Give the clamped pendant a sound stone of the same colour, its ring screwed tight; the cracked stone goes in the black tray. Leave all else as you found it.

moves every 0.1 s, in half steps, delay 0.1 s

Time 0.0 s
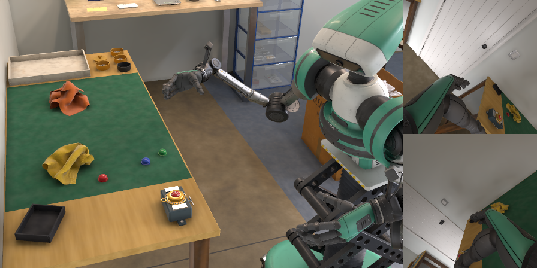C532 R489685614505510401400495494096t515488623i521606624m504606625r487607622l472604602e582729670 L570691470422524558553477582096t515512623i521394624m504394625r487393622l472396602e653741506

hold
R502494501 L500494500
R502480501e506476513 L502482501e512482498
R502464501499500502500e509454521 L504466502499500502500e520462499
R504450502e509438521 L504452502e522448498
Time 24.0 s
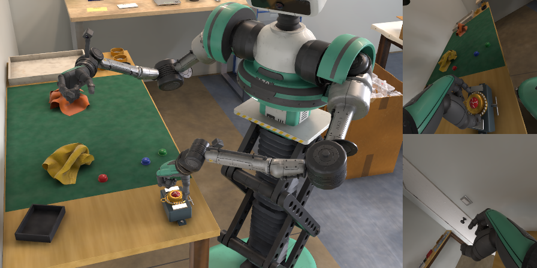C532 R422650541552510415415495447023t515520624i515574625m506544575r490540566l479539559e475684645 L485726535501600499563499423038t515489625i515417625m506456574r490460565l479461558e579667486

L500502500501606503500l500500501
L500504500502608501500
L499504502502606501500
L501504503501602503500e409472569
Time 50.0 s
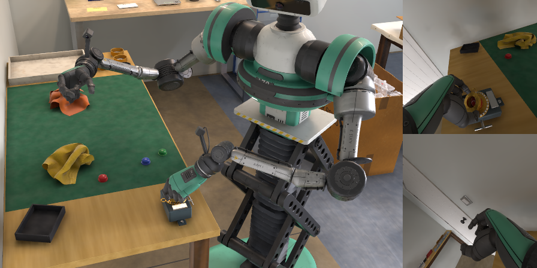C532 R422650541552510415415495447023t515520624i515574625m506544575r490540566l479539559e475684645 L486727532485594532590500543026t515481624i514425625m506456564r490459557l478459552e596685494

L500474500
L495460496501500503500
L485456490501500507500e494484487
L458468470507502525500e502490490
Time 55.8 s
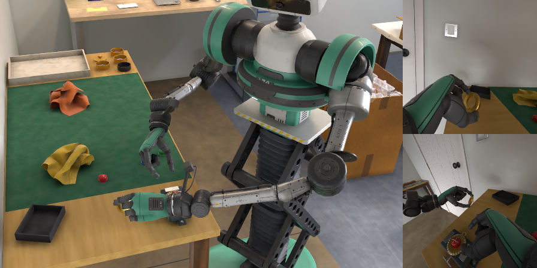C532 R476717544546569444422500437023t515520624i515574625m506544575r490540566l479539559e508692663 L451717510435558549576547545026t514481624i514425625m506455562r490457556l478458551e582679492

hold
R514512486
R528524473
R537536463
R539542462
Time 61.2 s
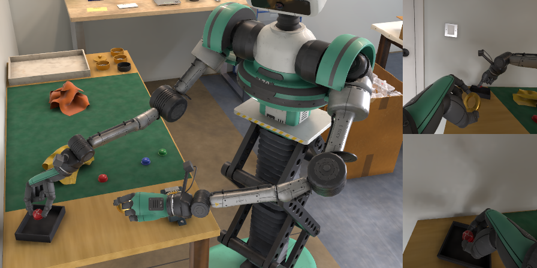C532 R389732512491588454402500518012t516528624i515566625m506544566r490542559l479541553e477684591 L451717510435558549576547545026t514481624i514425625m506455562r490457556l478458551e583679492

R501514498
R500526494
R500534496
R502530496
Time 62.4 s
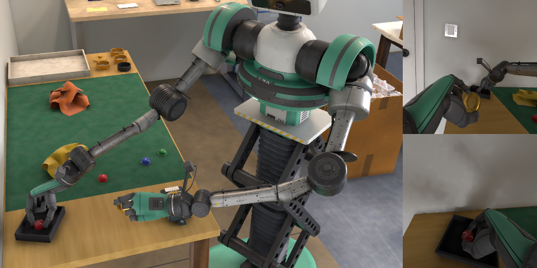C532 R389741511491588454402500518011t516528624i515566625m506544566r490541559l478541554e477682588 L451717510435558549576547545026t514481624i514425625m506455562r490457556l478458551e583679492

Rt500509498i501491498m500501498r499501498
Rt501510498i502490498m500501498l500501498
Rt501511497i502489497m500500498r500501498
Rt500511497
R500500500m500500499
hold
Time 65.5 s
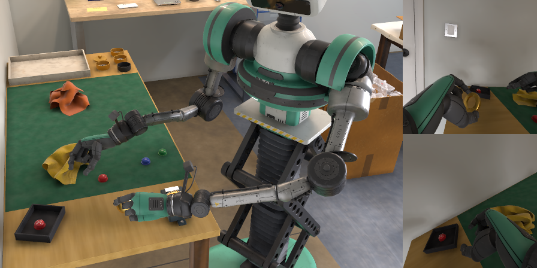C532 R414718549463562431412499547024t515519624i515574625m507543574r490540566l478539559e508706630 L451717510435558549576547545026t514481624i514425625m506455562r490457556l478458551e582679492

R566530598507520494500e569486575
R562548592509522495500e563482569
R558556582509522495500e551478560
R544552563508518497500e532480548
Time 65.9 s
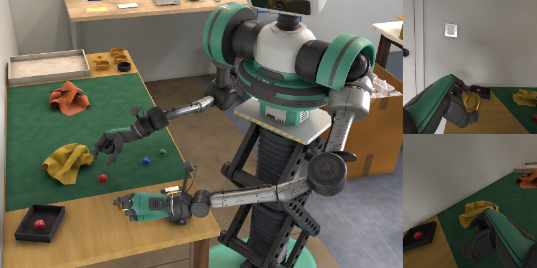C532 R427725569456567440419500559024t515519624i515574625m507543574r490540566l478539559e522703645 L451717510435558549576547545026t514481624i514425625m506455562r490457556l478458551e582679492

R530540544505512498500e519484533
R515524526503508497500
hold
hold
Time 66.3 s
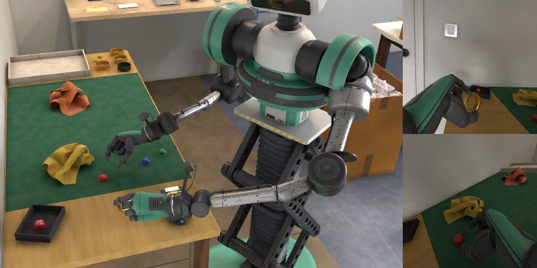C532 R433732577453569446425500566024t515519624i515574625m507543574r490540566l478539559e528700653 L451717510435558549576547545026t514481624i514425625m506455562r490457556l478458551e583679492

hold
hold
R487508488
R475518477
R469526470
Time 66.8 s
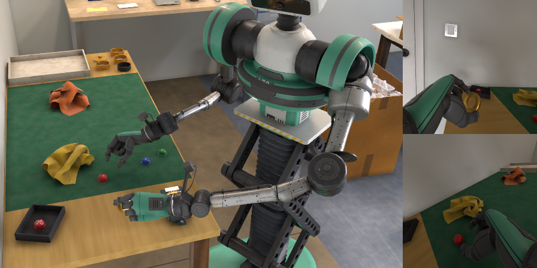C532 R432732576453570446425500566024t515519624i515574625m507543574r490540566l478539559e527700651 L451717510435558549576547545026t514481624i514425625m506455562r490457556l478458551e583679492

R469530470
R477530476e477508478
R486530486
R495524496
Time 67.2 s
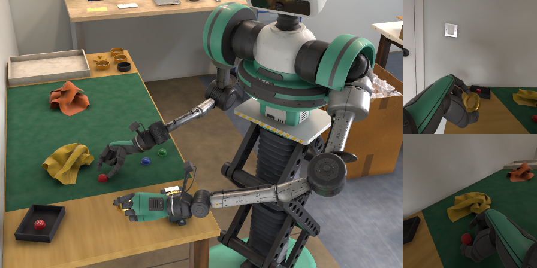C532 R426738570453570446425500566024t515519624i515574625m507543574r490540566l478539559e522703645 L451717510435558549576547545026t514481624i514425625m506455562r490457556l478458551e583679492

R498518499
R500510500
hold
hold
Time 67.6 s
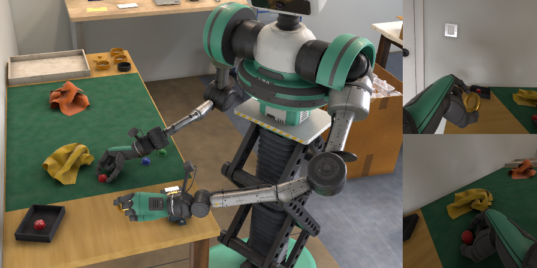C532 R425742570453570446425500566024t516520624i515574625m507543574r490540566l478539559e521704644 L451717510435558549576547545026t514481624i514425625m506455562r490457556l478458551e582679492

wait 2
R501500498t499505500i500495500
R502498496t499510500i500489500
Rt499511500i500489500
R500498500t499501500i500498500
Rt500505499i501495498m500500498r500500498l501500499
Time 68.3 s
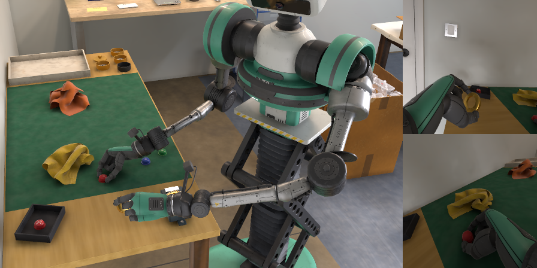C532 R425742569453570446425500566013t515527624i515566626m507543574r490540566l478539559e521704643 L451717510435558549576547545026t514481624i514425625m506455562r490457556l478458551e582679492

Rt500503499i500496499m500500497r500500497l501500497
Rt500505499i500495499m500500497r500500497
R500496500i500496499m500500497r500500497l500500497
R502486501i501495499m500500497
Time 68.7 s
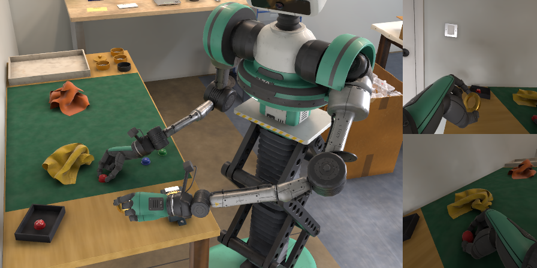C532 R425742569453570446425500566012t515527624i515565625m507543572r490540563l479539557e521704643 L451717510435558549576547545026t514481624i514425625m506455562r490457556l478458551e582679492

R504472500499496502500t501505499m500500497r500501498l500501498
R523466490497482501500
R546466478497466501500
R568468465495452502500t500506499m500501499r500501499e492468572 Lt502481496i503518497
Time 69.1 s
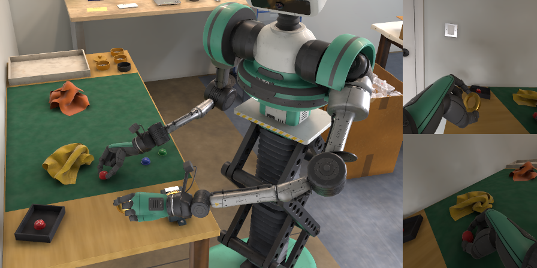C532 R427737568455569443421500562012t515527624i515565625m507544568r490541561l479540555e522703646 L451717510435558549576547545026t514481624i514425625m506455562r490457556l478458551e582679492

R580468457495444502500t500505499l500500499e479458580
R586470453495438502500t500506499i500494499m500500499r500501499e465452576
R585470450495436502500t501507498i501493498m500500498r500501498e451448569
R587470449495436502500t501508498i501492498l500501498e433446559
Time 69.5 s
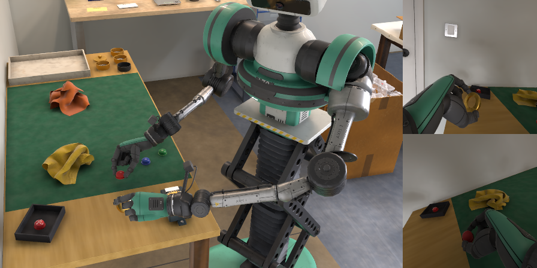C532 R443731560478567429404500529012t515527624i515565625m507544567r490542560l478540554e519695661 L451717510435558549576547545026t514481624i516424625m506455562r490457556l478458551e583679492

R586468448497436501500t501509498i501491497m500500497r499501498e413444545
R586470446502436501500t501511498i501490497m500501498r499501498e396442527
R585468446504436502500l500501499e383438507
R586468446506438502500t501511497m500501499e377436489
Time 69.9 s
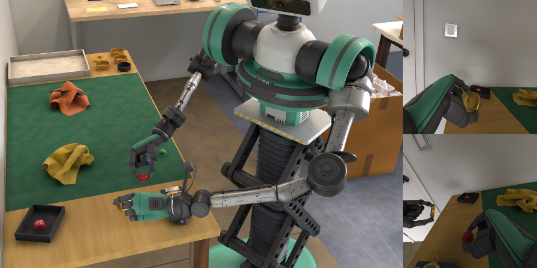C532 R462725549511566425401499485012t515528624i515564625m507545564r490543557l478541552e503685670 L451717510435558549576547545026t514481624i516424625m506455562r490457556l478458551e583680492

R584470448506438502500r500500499e382442472
R570484455506446502500e404454461
R551500465506458502500e430472459
R532518474504474502500e470500468
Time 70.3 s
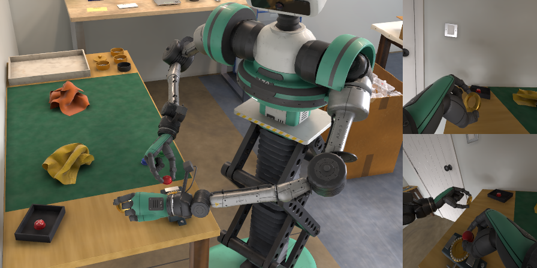C532 R480720538539569438416499446012t515528624i515565625m507545563r490543556l478542551e481674665 L451717510435558549576547545026t514481624i516424625m506455562r490457556l478458551e583679492

R520532482e500524478
R510534491t501509498i502491498 Lt503481496
R503528497t500505499i501495499
R500514500t500504499i500496499m500499502r500499501l501499501
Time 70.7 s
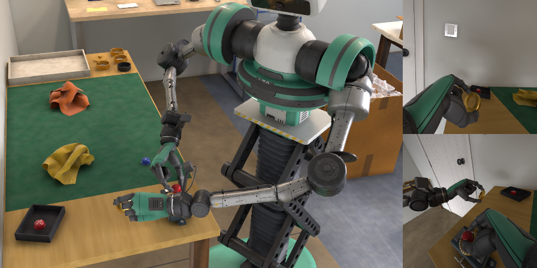C532 R486725535545570444423500437012t515528624i515565625m507545563r490543556l478542551e478677661 L451717510435558549576547545026t515481624i516424625m506455562r490457556l478458551e583679492

Ri500495499r500499502l501499502
Rm499499503r500499502
hold
hold
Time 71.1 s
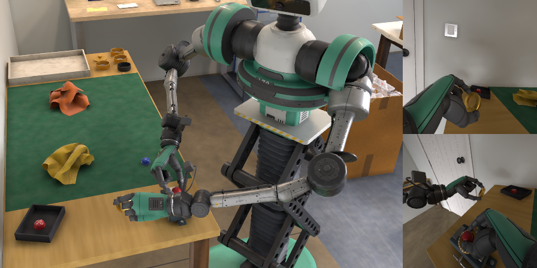C532 R486727535545570444423499437012t515528624i515565625m506544566r490542558l478541553e479678660 L451717510435558549576547545026t516481624i516424625m506455562r490457556l478458551e583679492

hold
R500500500
R498504499
R498508499
R498508499
R498508499
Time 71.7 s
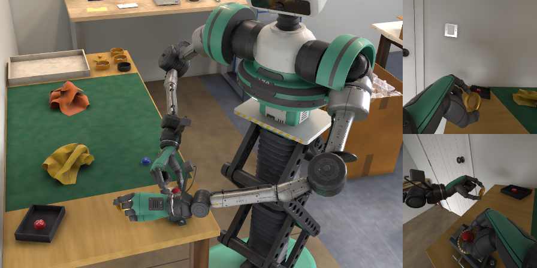C532 R485728535545570444423499437012t515528624i515565625m506544566r490542558l478541553e479678660 L451717510435558549576547545026t516481624i516424625m506455562r490457556l478458551e583679492

R500508500
R500508500
R500508500
R500506500
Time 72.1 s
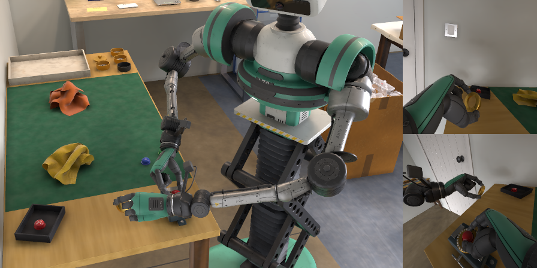C532 R485730534545570444423499437012t515528624i515565625m506544566r490542558l478541553e480679660 L451717510435558549576547545026t516481624i516424625m506455562r490457556l478458551e583679492

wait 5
Rt500502500i500497500
Rt499500500i500499500
Rt500499500i500501500
R500498500500502500500t500498500i500502500 L501500503501498498500
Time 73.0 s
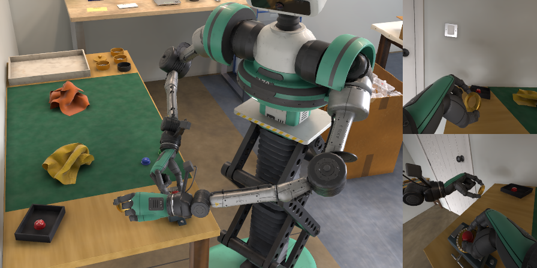C532 R485730534545570444423499437013t515527624i515566626m506544566r490542558l478541553e480679660 L451717510435558549576547545026t516481624i516424625m506455562r490457556l478458551e583679492

R500488500t500498500i500503500 L509500515499492491500
R498476504t500497500i500503500 L520498530497486481500
R488462513497500503500t500497500i500505500m500500502r500500502l500500502 L537498541493478469500e546600605
R475454529493504508500t500497500m500499505r500498503 L548498541491470459500e534586617
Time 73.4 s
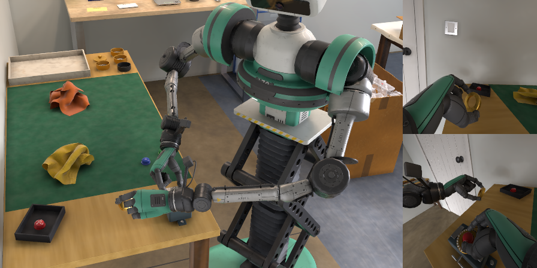C532 R485728535545570444422499437017t515525624i515569626m506544566r490542558l478541553e480678660 L453717513436562546576543549026t516481624i516424625m506455562r490457556l478458551e587688499

R455456547485510516500m500499505r500497504l501498503 L551496540491464453500e516556595
R437462561479516526500m500500505r500498503l501498504 L550494542491462453500e496524548
R427466570475520531500m500500502r500500502 L548492546489460452500e477506521
R422470574475522531500m500500502r500500502 L548492547489460452500e460502525
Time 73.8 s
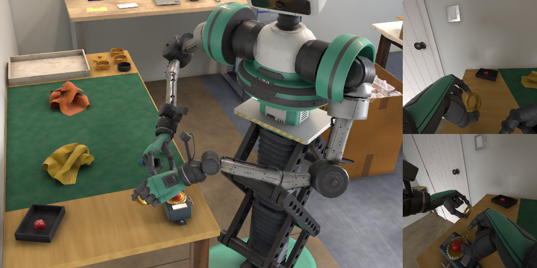C532 R476719543533568435419485443021t515522624i515573626m506543572r490539563l479539557e484672670 L464717519449582527572524565026t516481624i516424625m506455562r490457556l478458551e591700517

R426472571477520530500r500500502l500500502 L548492547489462452500
R433476565480518529500r500501502 L545494548490464451500
R447482550483514521500 L543494548490464451500e429486538
R465490533488510514500 L538498544491464453500e428476518
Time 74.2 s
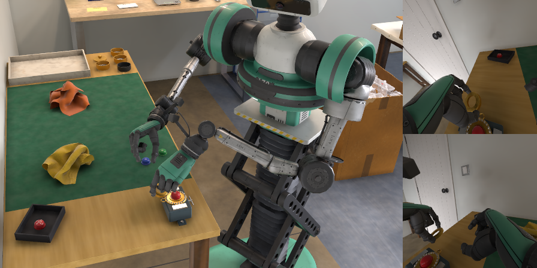C532 R460713556510561422418460458021t515522624i515573626m506543574r490539565l478539559e507675679 L475716527473596509556508583026t516481624i516424625m506455562r490457556l478458551e582701524

R483494515 L532504532492472462500e439472501
R494500504 L521514522493480474500e455476493
R498500499500502500500 L514526514495490485500e478484485
R500500500 L508530507499496493500e494490483
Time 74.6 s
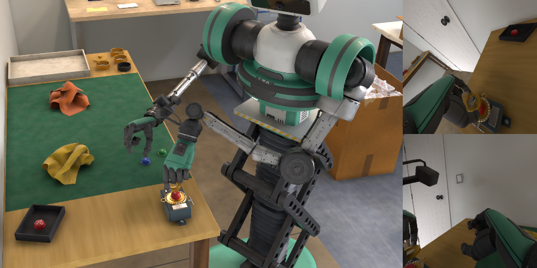C532 R455711561503557418420453464021t515522624i515573626m506543574r490540566l478539560e514677679 L483717534497600501538500593026t516481624i516424625m506455562r490457556l478458551e571696526

L506522502e502494486
hold
hold
hold
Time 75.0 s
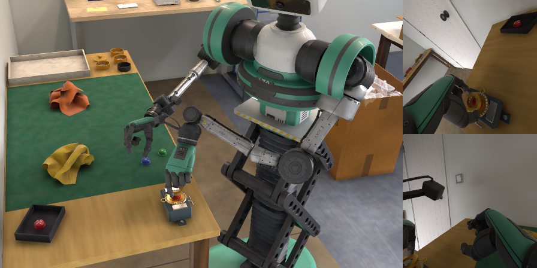C532 R455711561502558418419453465021t515522624i515573626m506543574r490540566l478539560e515677679 L484722535500600500536500593026t516481624i516424625m506455562r490457556l478458551e570695523

hold
L500500500
L500504500e499498491
L501508498t500481496e499494487
L499510497e498494484
L498510499e499494491
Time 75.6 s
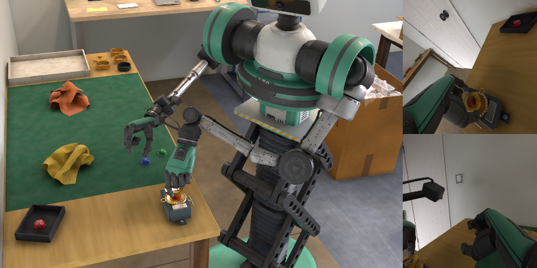C532 R455711561502558418419453465021t515522624i515573626m506543574r490540566l478539560e515677679 L484723535500600500536500593026t516481624i516424625m506455562r490457556l478458551e570694522

L500510500e502500496
L500510500e503500499
L502512501
L500510500
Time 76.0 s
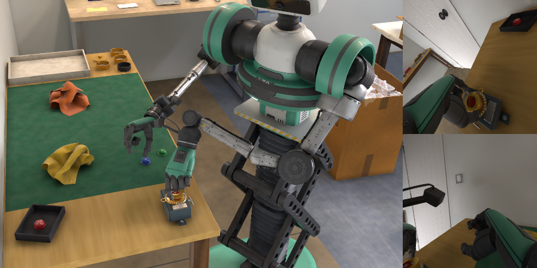C532 R455711561502558418419453465021t515522624i515573626m506543574r490540566l478539560e515677679 L484725534500600500536500593026t515481624i516424625m506455562r490457556l478458551e570694521

L500510500
L500508500
hold
hold
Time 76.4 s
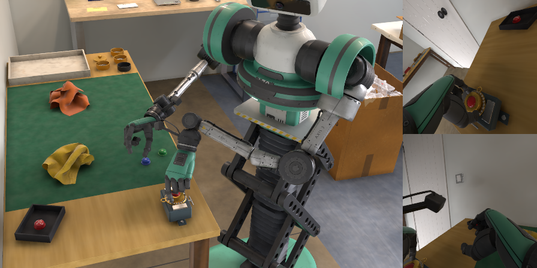C532 R455711561502558418419453465021t515522624i515573626m506543574r490540566l478539560e515677679 L484727534500600500536500593026t515481624i516424625m506455562r490457556l478458551e571694521

hold
hold
hold
L500500500502532501500t502483497i501518497
L500500500502564501500i501517497
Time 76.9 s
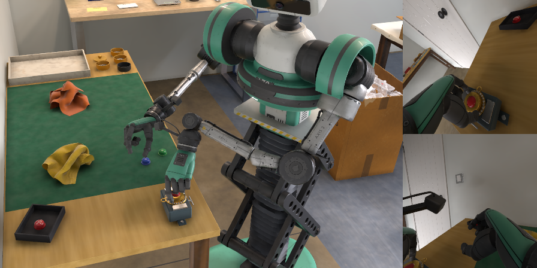C532 R455711561502558418419453465021t515522624i515573626m506543574r490540566l478539560e515677679 L484727534500600500538500593026t515481624i515424625m506455562r490457556l478458551e571694521

L502500501504588502500t502484497i502516497e553488427
L502500501504598502500
L502500501504604502500
L502500501504604502500e545460426
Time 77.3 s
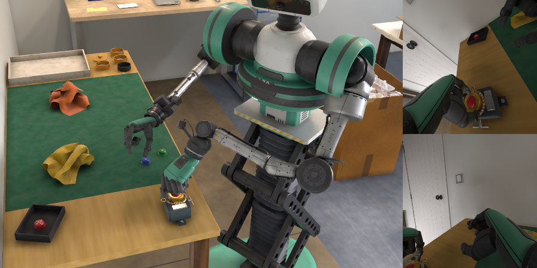C532 R455711561502558418419453465021t515522624i515573626m506543574r490540566l478539560e515677679 L484728534500600499586500552027t516481624i515424625m506455562r490457556l478458551e580692508

L502500501504604502500t500485497i502515497
L503498499504604502500
L503498499504604502500
L501498498504604502500
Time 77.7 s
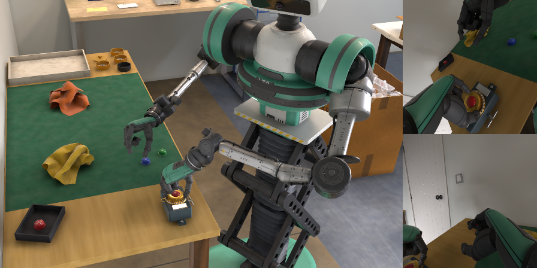C532 R455711561502558418419453465021t515522624i515573626m506543574r490540566l478539560e515677679 L485728535501600499598499480026t516481624i515424625m506455562r490457556l478458551e586683494

L501500498504604502500
L501500498504604502500
L501500498504606502500
L501500498504606502500
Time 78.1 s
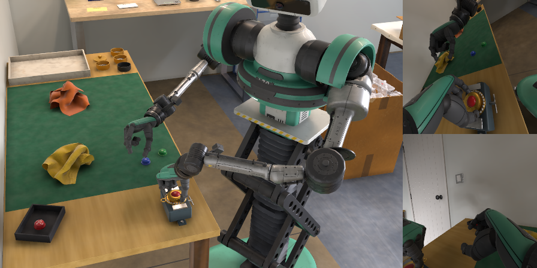C532 R455711561502558418419453465021t515522624i515573626m506543574r490540566l478539560e515677679 L485729534500600499558499419026t516481624i515424625m506455562r490457556l478458551e580675490

L500500500502606501500
L500500500501606503500
L500502500501606503500t500487498i502515498
L501502503501604503500e405448563
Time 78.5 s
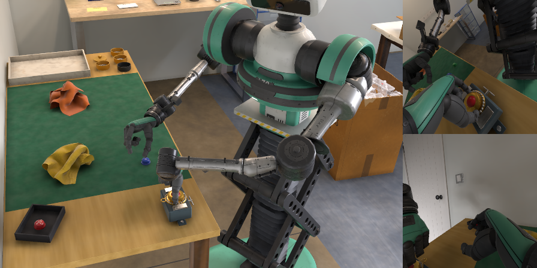C532 R455711561502558418419453465021t515522624i515573626m506543574r490540566l478539560e515677679 L485729534500600500487500401026t516481624i515424625m506455562r490457556l478458551e563671498

L499502502499596502500
L500502500499580502500
L500502500500548500500
L501502498500520500500
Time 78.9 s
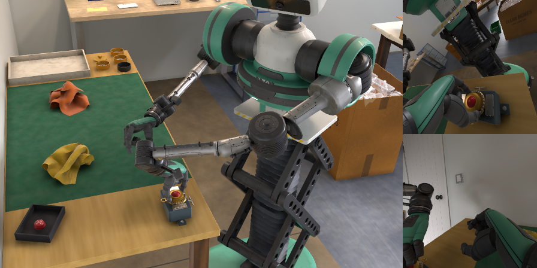C532 R455711561502558418419453465021t515522624i515573626m506543574r490540566l478539560e515677679 L485729534500600500431500427027t516482624i515425625m506455562r490457556l478458551e546662511

hold
hold
L500496500498496499500t500489498i501511498
L501490498498488499500t500496500i500504500
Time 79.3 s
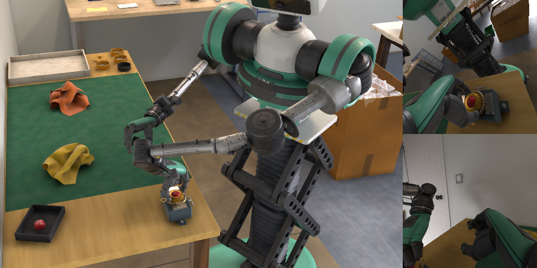C532 R455711561502558418419453465021t515522624i515573626m506543574r490540566l478539560e515677679 L485729534500600500429500430027t515482624i515425625m506455562r490457556l478458551e545662514

L501488498500460500500t500501500i500499500
L501490498500430500500t501501500i500499500e553514433
L501492498501408498500t501502500i500499500e575522422
L503494499501396498500t501503500i500499500e590526422
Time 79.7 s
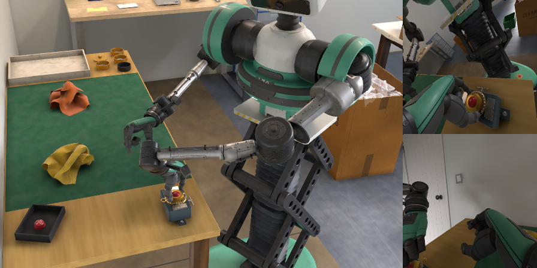C532 R455711561502557418419453465021t515522624i515573626m506543574r490540566l478539560e515677679 L485727534500600499456499410030t515483624i515422626m506455562r490457556l478458551e550663506

L503494499501390498500t500506500i500495500m500501502r500501501l500501501
L500494500501390498500i500495500m500501506r500501502l500500503
L499496502500390500500m500502507r500502506l501502505
L501498503500390500500i500499500m500501507r500501504l501501503
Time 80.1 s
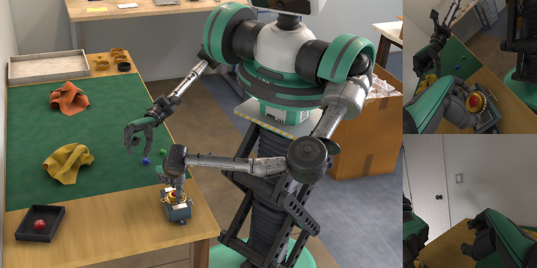C532 R455711561502558418419453465021t515522624i515573626m506543574r490540566l478539560e515677679 L485727534501600499531499405037t515489624i515417626m506456566r490458558l478459553e568668492

L503498503500396500500m500500506l501502503
L501498503500402500500r500500502l501501503e550516488
L501500503500404500500
L501502503501402498500r500500502l500500502
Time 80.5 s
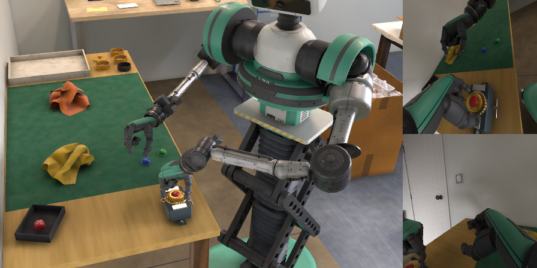C532 R455711561502558418419453465021t515522624i515573626m506543574r490540566l478539560e515677679 L485726534501600499586499450037t515489624i515417626m506457573r490459562l479461558e582670486

L501502503499398497500m500500501r500500502
L498502504498394499500r500500502l500500501
L499502502496392498500
L497502501497390497500r500501502
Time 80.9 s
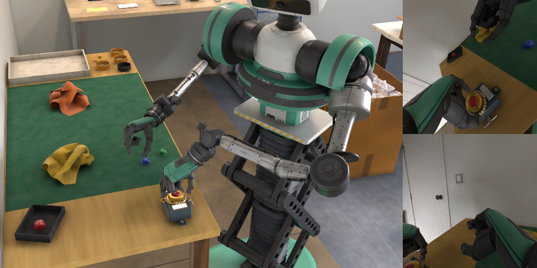C532 R455711561502558418419453465021t515522624i515573626m506543574r490540566l478539560e515677679 L485726535500600501598500520038t515489624i515417626m506457574r490459565l479461559e584680492

L497504501497392497500
L499506502497394497500e438532578
L499506502497410497500
L497506501497434497500
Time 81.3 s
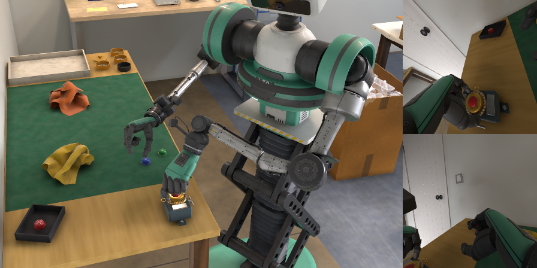C532 R455711561502558418419453465021t515522624i515573626m506543574r490540566l478539560e515677679 L485726535499600501558500582038t515489624i515417626m506457574r490460566l479461559e575689507

L497506501497462497500
L500502500499484497500
hold
L502500501
